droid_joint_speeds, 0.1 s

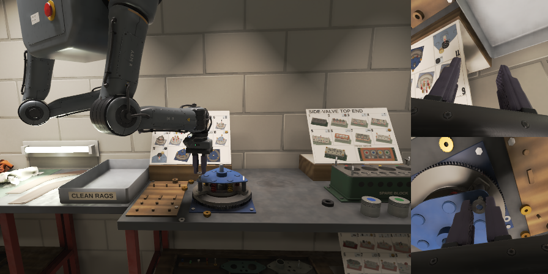R joints -21 -2 6 111 -31 -89 7, 297 -237 135, 0 0 -100, -30 95 0, 20. L joints -17 11 -20 128 36 -89 -21, 365 198 259, 32 -5 -95, 14 99 0, 52. Torso joints 672. Base. Camera -397 -722 419, 82 54 -18, 55 -84 -2

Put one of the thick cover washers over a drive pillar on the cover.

[0.02, -0.01, 0.02, -0.08, 0.00, 0.07, -0.02, 1.00, 0.00, 0.00, 0.00, 0.00, 0.00, 0.00, 0.00, 0.44, 0.000, 0.000, 0.000, 0.00]
